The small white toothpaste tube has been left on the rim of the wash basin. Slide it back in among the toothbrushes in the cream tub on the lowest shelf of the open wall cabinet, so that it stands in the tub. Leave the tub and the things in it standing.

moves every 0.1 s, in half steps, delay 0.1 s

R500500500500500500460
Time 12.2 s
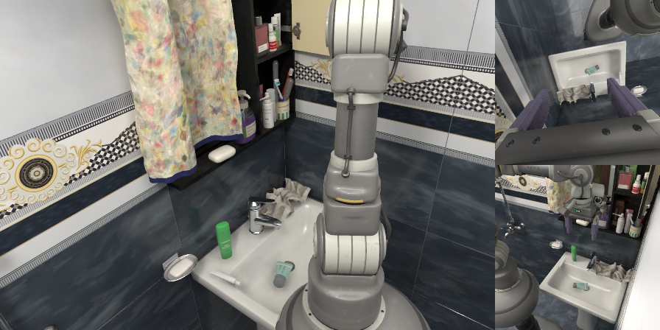C532 R566592476500600500436500423094e543530395

R490508498500500500460
R477520493500500500460
R454540486
R434560480501498502460
R416578474502498504474
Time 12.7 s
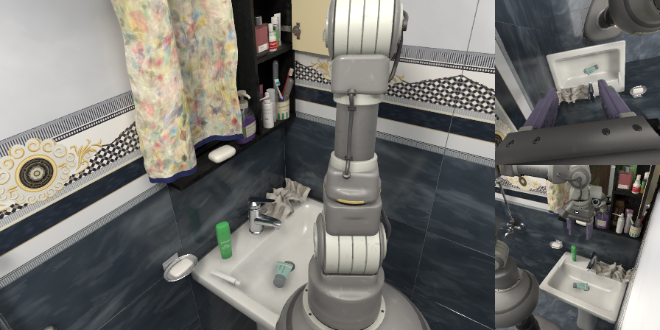C532 R562596475500600500436500423056e542530393

R406590472503498503500
R398598469504498505500
R398602469504496505500
R397604467502496505500
R398604469502496505500
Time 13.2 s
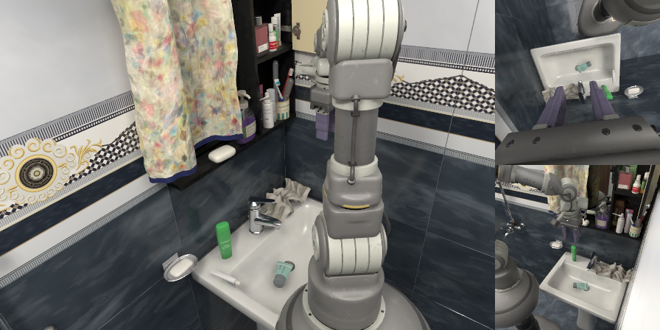C532 R543615469498600502437500422040e540529388

R399606471502498505500
R401606470505498506500
R404610471505496506500
R405610470
R406612472502496505500
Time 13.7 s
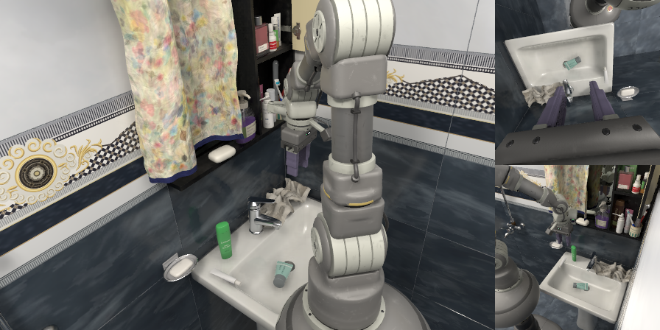C532 R524636463495600505439500421040e538530391

R409614473502498505500
R411618474505496506500
R414620475505496506500
R418622478505496506500
R420624479
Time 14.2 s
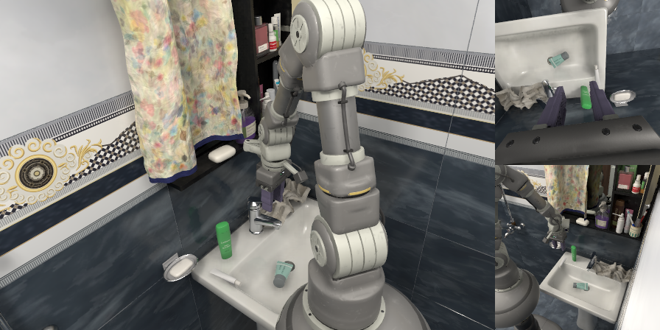C532 R506660458491599506441500419040e532533406

R424626482504496505500
R428630482504496505500
R432632485505496506500
R438634489
R444638492502498505500
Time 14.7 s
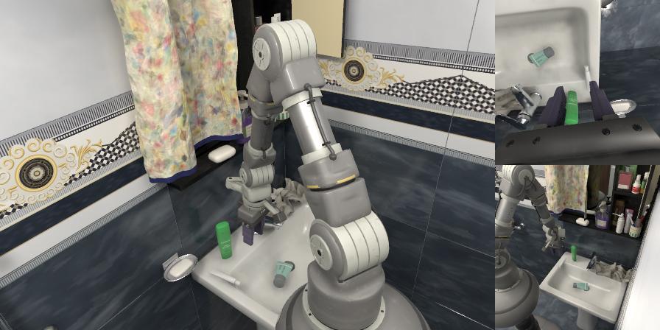C532 R491686454488599508443500418040e517545427

R448640497
R458634499502498504500
R467624504
R476602506
R484580507
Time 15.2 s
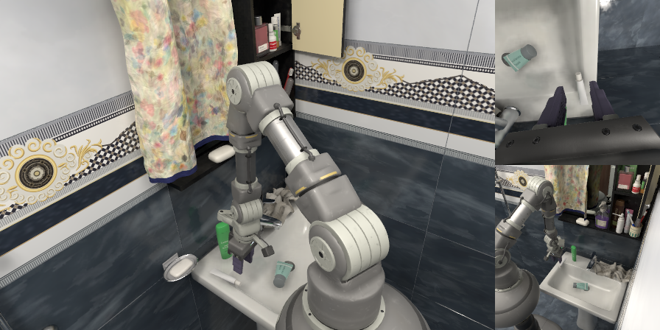C532 R482712453486599509444500417040e501568445

R492552506
R495528504
hold
hold
R500500500
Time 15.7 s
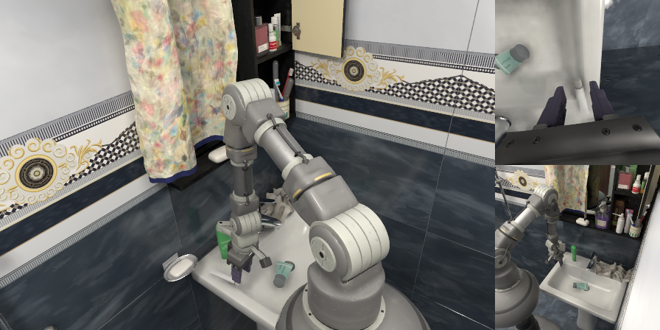C532 R480721454486599509444500417040e497579450

hold
R500502500
R498514501
R495528504
R494542505502500499500
R492548506
R491546504
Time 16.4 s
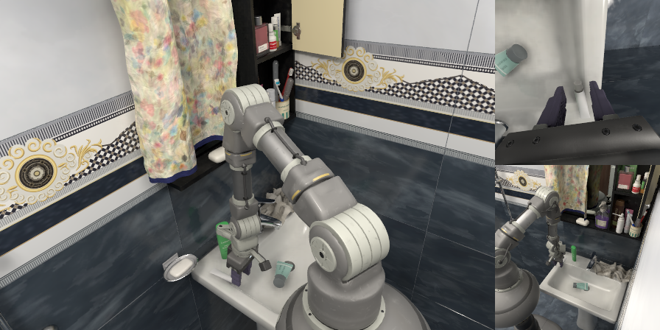C532 R480724454486599509444500417040e496582451

R493542503
R495534502
R497526503501500502500
hold
hold
